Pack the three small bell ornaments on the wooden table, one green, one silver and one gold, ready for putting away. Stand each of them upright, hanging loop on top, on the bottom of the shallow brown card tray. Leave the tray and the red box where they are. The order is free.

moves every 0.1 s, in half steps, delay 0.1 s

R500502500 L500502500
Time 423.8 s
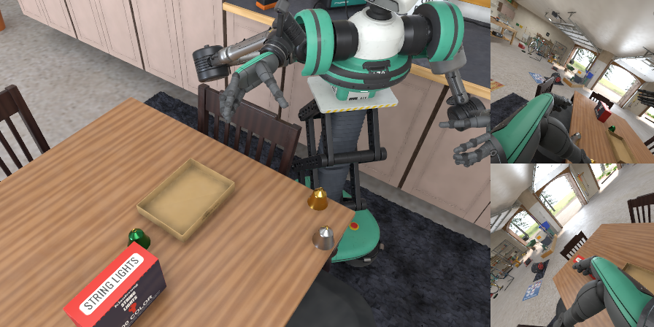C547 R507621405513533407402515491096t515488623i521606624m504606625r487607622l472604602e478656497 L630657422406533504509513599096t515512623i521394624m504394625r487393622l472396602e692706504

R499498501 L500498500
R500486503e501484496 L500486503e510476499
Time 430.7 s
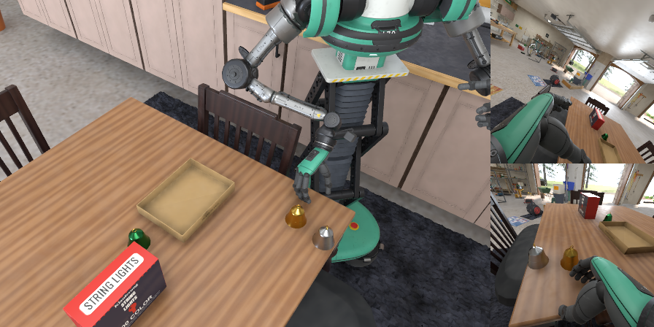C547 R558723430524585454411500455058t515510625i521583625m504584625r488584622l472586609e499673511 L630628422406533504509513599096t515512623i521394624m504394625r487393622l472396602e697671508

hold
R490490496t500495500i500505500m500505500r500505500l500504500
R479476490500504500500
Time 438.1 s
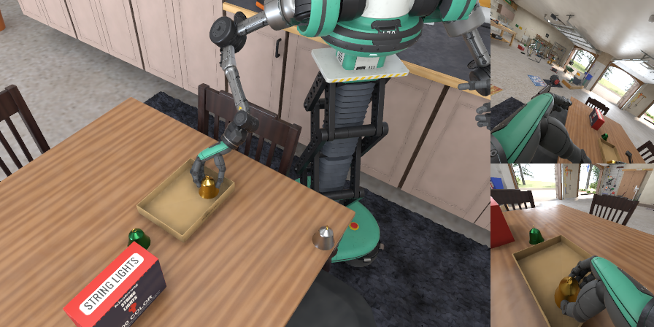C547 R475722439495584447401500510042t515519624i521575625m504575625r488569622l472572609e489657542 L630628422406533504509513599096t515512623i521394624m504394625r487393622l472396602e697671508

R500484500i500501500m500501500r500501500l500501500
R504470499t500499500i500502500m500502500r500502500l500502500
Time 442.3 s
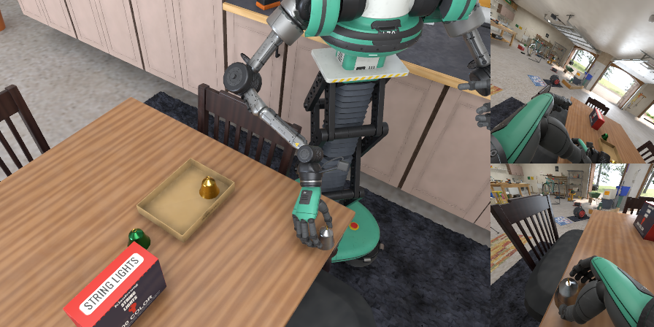C547 R557723395545584469443500418057t515511624i521583625m504583625r488584622l473586609e501672500 L630628422406533504509513599096t515512623i521394624m504394625r487393622l472396602e697671508

hold
Rt500506500i500495500m500494500r500495500l500496500
Rt500511500i500489500m500489500r500489500l500490500
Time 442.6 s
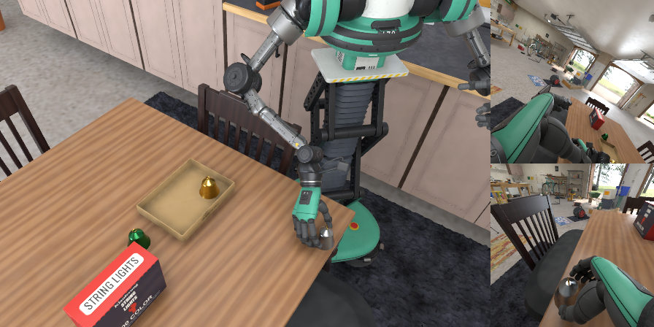C547 R557723395545584469443500418057t515511624i521583625m504583625r488584622l473585610e501672500 L630628422406533504509513599096t515512623i521394624m504394625r487393622l472396602e697671508

Rt500512500i500488500m500489500r500488500l500490500
Rt500503500i500498500m500499500r500494500
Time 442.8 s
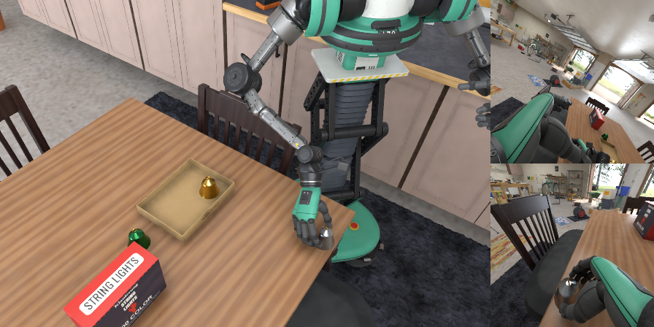C547 R557723395545584469443500418043t515517625i521576626m504576626r488577622l473578610e501672500 L630628422406533504509513599096t515512623i521394624m504394625r487393622l472396602e697671508

Rt500506499i500500499m500500499r500498500
Rt501511498i500497499m500499499
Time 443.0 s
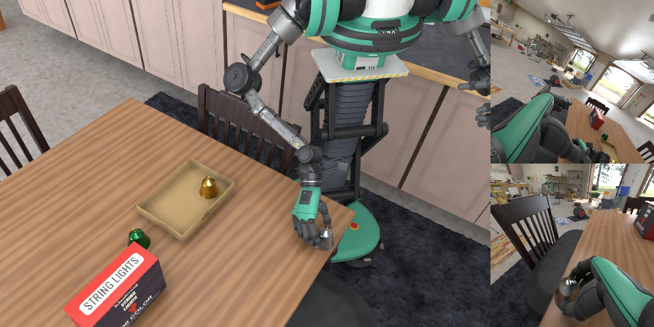C547 R557723395545584469443500418043t515517625i521576626m504576626r488573622l473575610e501672500 L630628422406533504509513599096t515512623i521394624m504394625r487393622l472396602e697671508

Rt501510498
Rt500510498i500493499m500494499r500497500l500497500
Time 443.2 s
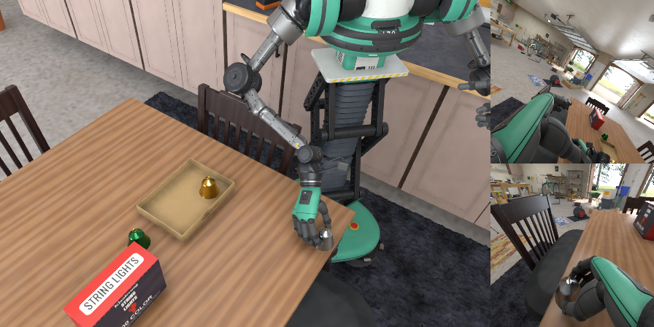C547 R557723395545584469443500418042t515520624i521576625m504577625r488573622l473575610e501672500 L630628422406533504509513599096t515512623i521394624m504394625r487393622l472396602e697671508

R500494500i500492499e490488496
R499480501
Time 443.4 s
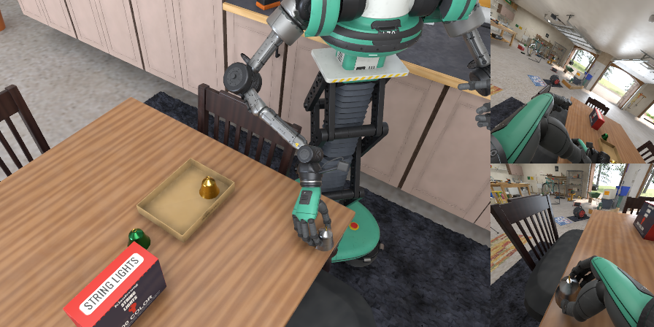C547 R557723395545584469443500418041t515520624i521576625m504576625r488571622l473573610e501672500 L630628422406533504509513599096t515512623i521394624m504394625r487393622l472396602e697671508

R492462500
R483448503
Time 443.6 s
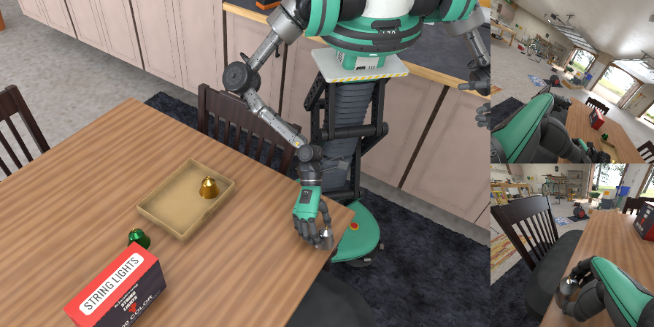C547 R557720395545584469443500418041t515519624i521575625m504575625r488570622l473572610e499670500 L630628422406533504509513599096t515512623i521394624m504394625r487393622l472396602e697671508

R473446504
R462454507
